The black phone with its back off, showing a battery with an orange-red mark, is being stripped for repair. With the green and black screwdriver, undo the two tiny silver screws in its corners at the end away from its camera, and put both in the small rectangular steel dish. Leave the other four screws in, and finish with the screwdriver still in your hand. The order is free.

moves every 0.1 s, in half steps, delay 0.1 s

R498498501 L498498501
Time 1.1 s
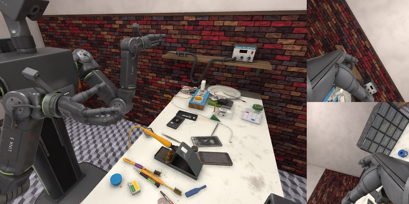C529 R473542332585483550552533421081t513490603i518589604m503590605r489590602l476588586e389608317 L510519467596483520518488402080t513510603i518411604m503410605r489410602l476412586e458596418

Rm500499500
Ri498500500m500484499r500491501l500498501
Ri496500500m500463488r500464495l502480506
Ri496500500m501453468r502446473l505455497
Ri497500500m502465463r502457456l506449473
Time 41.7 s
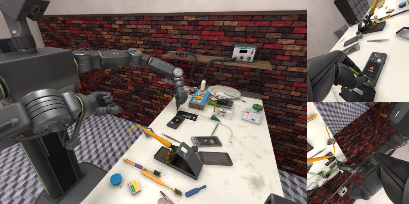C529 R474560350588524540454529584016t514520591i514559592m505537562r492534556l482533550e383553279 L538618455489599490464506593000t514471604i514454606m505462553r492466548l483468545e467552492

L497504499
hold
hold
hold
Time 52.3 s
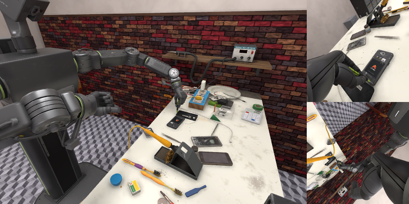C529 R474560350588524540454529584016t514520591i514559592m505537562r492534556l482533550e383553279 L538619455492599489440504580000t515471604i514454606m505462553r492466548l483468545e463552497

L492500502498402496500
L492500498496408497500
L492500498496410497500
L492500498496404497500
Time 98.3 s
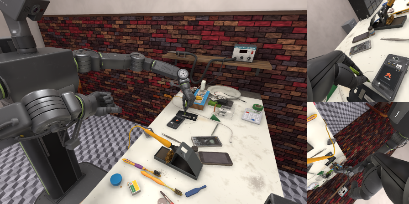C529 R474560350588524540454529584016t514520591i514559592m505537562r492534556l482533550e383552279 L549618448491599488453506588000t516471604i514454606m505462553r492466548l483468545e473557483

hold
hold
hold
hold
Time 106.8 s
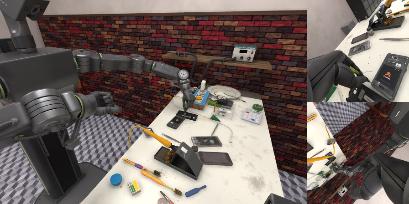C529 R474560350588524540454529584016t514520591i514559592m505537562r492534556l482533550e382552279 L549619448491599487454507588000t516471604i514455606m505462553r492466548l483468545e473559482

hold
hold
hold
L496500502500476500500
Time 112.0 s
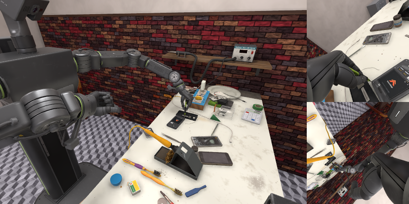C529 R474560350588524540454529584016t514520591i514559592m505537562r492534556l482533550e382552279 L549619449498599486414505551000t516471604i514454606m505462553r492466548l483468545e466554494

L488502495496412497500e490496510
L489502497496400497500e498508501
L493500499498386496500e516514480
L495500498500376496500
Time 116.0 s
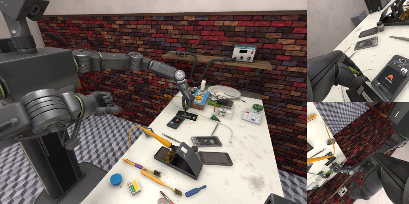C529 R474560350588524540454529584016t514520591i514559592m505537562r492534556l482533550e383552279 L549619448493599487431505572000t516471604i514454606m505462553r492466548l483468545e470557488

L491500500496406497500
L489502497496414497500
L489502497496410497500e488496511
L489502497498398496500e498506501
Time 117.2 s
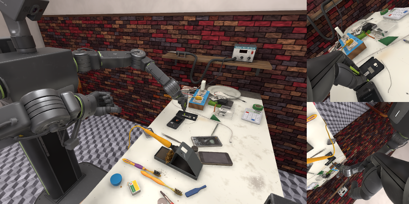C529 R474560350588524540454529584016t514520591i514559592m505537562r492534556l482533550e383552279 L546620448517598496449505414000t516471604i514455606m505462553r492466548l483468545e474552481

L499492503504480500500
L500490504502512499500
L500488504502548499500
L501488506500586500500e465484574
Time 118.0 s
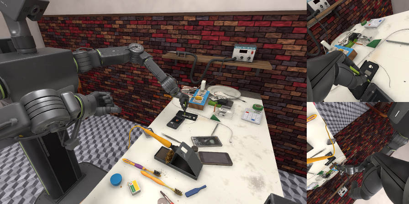C529 R474560350588524540454529584016t514520591i514559592m505537562r492534556l482533550e382552279 L547618448513599490413506451000t516471604i514454606m505462553r492466548l483468545e471545487

L503496501499622498500
L504496500498608496500
Re504502503 L507492501497594495500e495514507
Re504502503 L507492501498584496500e501532497
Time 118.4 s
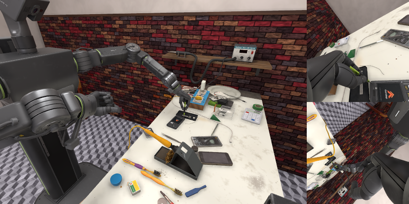C529 R474560350588524540454529584016t514520591i514559592m505537562r492534556l482533550e383552279 L547619448502599485401505516000t516471604i514454606m505462553r492466548l483468545e465546495

L506492499498584496500e507548487
L505496497499596498500e520558466
L503496494496606497500
L501498493496598497500
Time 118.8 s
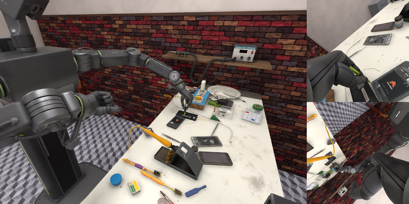C529 R474560350588524540454529584016t514520591i514559592m505537562r492534556l482533550e383552279 L549618449495599486421504561000t516471604i514454606m505462553r492466548l483468545e466551494

L500498491495578498500
L497500495497548499500
L496502497
L496504497
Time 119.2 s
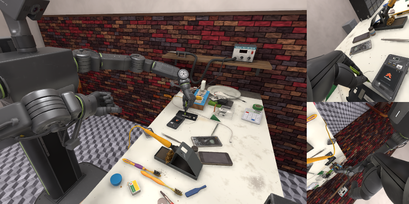C529 R474560350588524540454529584016t514520591i514559592m505537562r492534556l482533550e383552279 L549618448490599487452507588000t516471604i514454606m505462553r492466548l483468545e473559483

L497506499
hold
hold
hold
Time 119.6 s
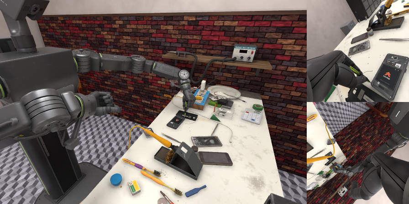C529 R474560350588524540454529584016t514520591i514559592m505537562r492534556l482533550e382552279 L549619448489599487454507589000t516471604i514455606m505462553r492466548l483468545e474559480

L496500500502476499500
L495500503502450499500
L494500506502420499500
L492500507499404498500
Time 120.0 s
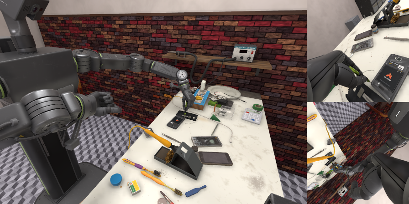C529 R474560350588524540454529584016t514520591i514559592m505537562r492534556l482533550e383552279 L549619448491599487441505580000t516471604i514454606m505462553r492466548l483468545e472558485

L490500503496400497500e465456557
L490500499496406497500e476456536
L489502497495414498500e487472518
L489502497496410497500e493494508
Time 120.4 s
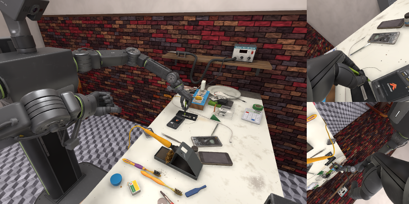C529 R474560350588524540454529584016t514520591i514559592m505537562r492534556l482533550e383553279 L548619449499599485408505538000t516471604i514454606m505462553r492466548l483468545e465552495

L490502499496398497500e498506501
L493500499498384496500
L496500497500376496500
L495500496500372496500
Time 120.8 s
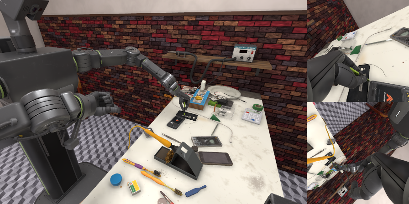C529 R474560350588524540454529584016t514520591i514559592m505537562r492534556l482533550e383553279 L547619449508599485402505482000t516471604i514455606m505462553r492466548l483468545e464551496

L493500495501370497500
L492502493501374497500e562504400
L491504491502386499500e565470385
L493500492502410499500e556444390
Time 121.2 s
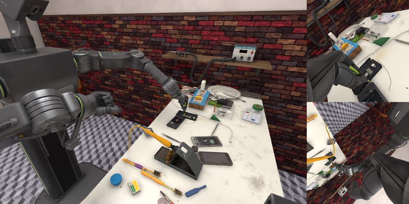C529 R474560350588524540454529584016t514520591i514559592m505537562r492534556l482533550e383553279 L547619448516598493437505422000t516471604i514455606m505462553r492466548l483468545e472553486

L497494499504444500500e536452424
L500492504504480500500
L500490504503512501500
L500488504500548500500
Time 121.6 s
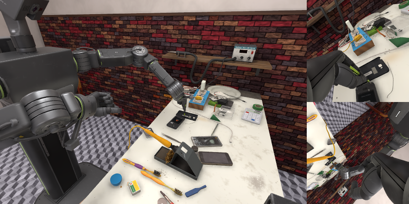C529 R474560350588524540454528584016t514520591i514559592m505537562r492534556l482533550e383552279 L546619448518598500463507407000t516471604i514454606m505462553r492466548l483468545e478546473

L500490504500586500500e465486574
L501494506500618500500e448500601
L502498504500636500500
L503496505502638499500
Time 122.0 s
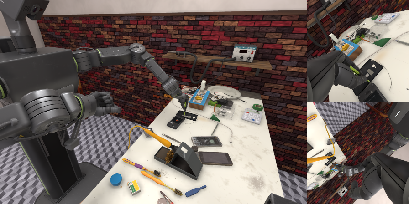C529 R474560350588524540454529584016t514520591i514559592m505537562r492534556l482533550e382552279 L547618448516599494431506428000t516471604i514454606m505462553r492466548l483468545e474544482

L504496503499632498500
L503496501499622498500
L504496500498608496500
Re504502503 L507492501498594496500e496512505
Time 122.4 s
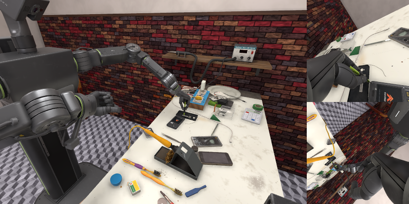C529 R474560350588524540454529584016t514520591i514559592m505537562r492534556l482533550e383553279 L547619448504599485400504502000t516471604i514454606m505462553r492466548l483468545e466546495

L507492501498584496500e500530496
L506492499498584496500e507546487
L505496497499596498500e520556466
L503496494496606497500
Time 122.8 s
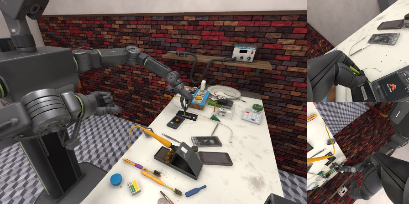C529 R474560350588524540454529584016t514520591i514559592m505537562r492534556l482533550e383553279 L548618449497599485413505549000t516471604i514454606m505462553r492466548l483468545e465549495

L501498490495598498500
L500498491495578498500
L496500493496548497500
L496502497
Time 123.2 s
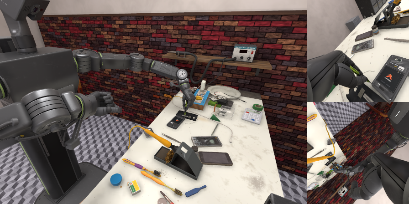C529 R474560350588524540454529584016t514520591i514559592m505537562r492534556l482533550e383553279 L549618448490599487448506585000t516471604i514454606m505462553r492466548l483468545e471558485

L495504498
L496506500
L497504499
hold
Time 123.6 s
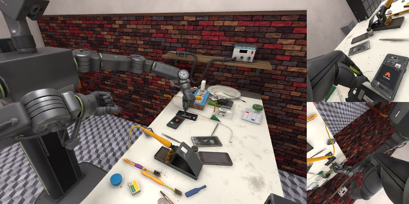C529 R474560350588524540454529584016t514520591i514559592m505537562r492534556l482533550e383553279 L549619448490599487454507588000t516471604i514455606m505462553r492466548l483468545e473559481

hold
L497500499500496500500
L498500501500476500500
L497500504501450502500
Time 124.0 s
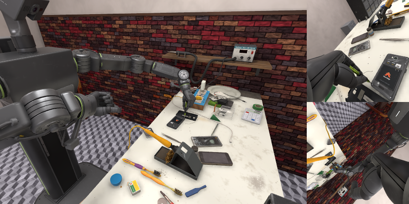C529 R474560350588524540454529584016t514520591i514559592m505537562r492534556l482533550e383553279 L549619447490599487453507588000t516471604i514455606m505462553r492466548l483468545e473559481

L496500505501424502500
L492500507500406500500
L490500503499402498500e463456558
L489500501498406496500e475456538
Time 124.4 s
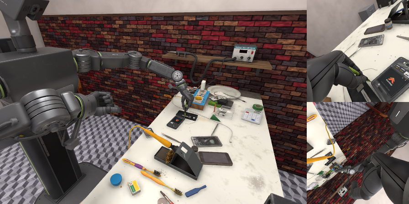C529 R474560350588524540454529584016t514520591i514559592m505537562r492534556l482533550e383553279 L549619449495599486421505561000t516471604i514454606m505462553r492466548l483468545e468556491

L489500497496412497500e483470523
L489502497496410497500e490496510
L491502496496398497500e503510496
L493500499498384496500e516512480
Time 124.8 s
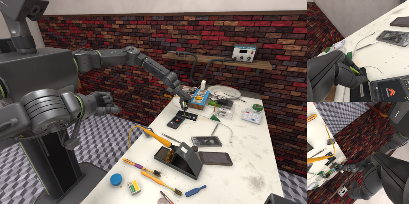C529 R474560350588524540454529584016t514520591i514559592m505537562r492534556l482533550e383553279 L547619448502599484401505515000t516471604i514455606m505462553r492466548l483468545e464550496

L495498498500374496500
L496498497500372496500
L494500494500370496500
L492500493501376497500e560506404
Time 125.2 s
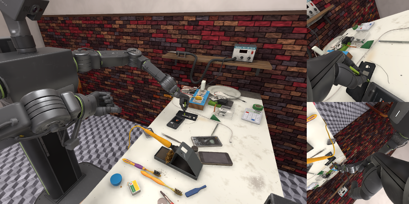C529 R474560350588524540454529584016t514520591i514559592m505537562r492534556l482533550e383553279 L547619448513598489414505449000t516471604i514455606m505462553r492466548l483468545e467552492

L491502491502388499500e563468389
L493500495503410501500e556446393
L497496499504444500500e538452423
L499492503504478498500
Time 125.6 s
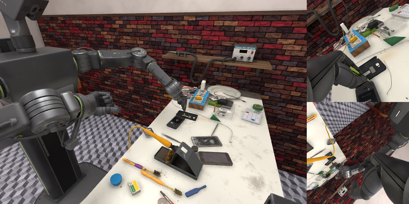C529 R474560350588524540454529584016t514520591i514559592m505537562r492534556l482533550e383553279 L546619447517598498458505409000t516471604i514455606m505462553r492466548l483468545e476549477

L500490504502510499500
L500488504500544500500
L501488506500582500500e467486570
L502494504500614500500e449498598
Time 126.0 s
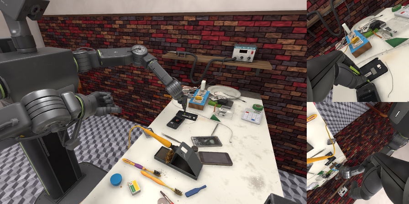C529 R474560350588524540454529584016t514520591i514559592m505537562r492534556l482533550e383553279 L547618448518598497452506413000t516471604i514454606m505462553r492466548l483468545e477546475

L502498504502634499500
L502498504502638499500
L502498504502632499500
L502496504500622500500
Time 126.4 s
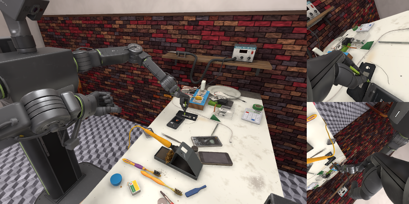C529 R474560350588524540454529584016t514520591i514559592m505537562r492534556l482533550e383553279 L547618448511599488406506466000t516471604i514454606m505462553r492466548l483468545e469546490

L504496503499610498500
Re504500503 L507492501496596497500e495512507
L509492500497586495500e504528495
L508492498498584496500e509550486
